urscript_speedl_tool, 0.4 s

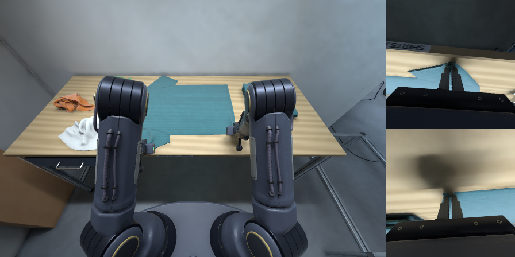R 232 689 520, 0 81 58, -100 1 0, 5. L -242 689 413, 0 82 58, -100 1 0, 4. Base. Head 0 52. Camera 1506, 0 79 62, 100 0 0

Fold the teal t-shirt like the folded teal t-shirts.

speedl(in_tool([-0.001, 0.017, 0.001, 0.00, 0.00, 0.00]), a=5) # right
rq_move(239) # right
speedl(in_tool([0.002, -0.013, -0.001, 0.00, 0.00, 0.00]), a=5) # left
rq_move(241) # left
set_base([0.000, 0.000, 0.000])
set_head([0.00, 0.00])
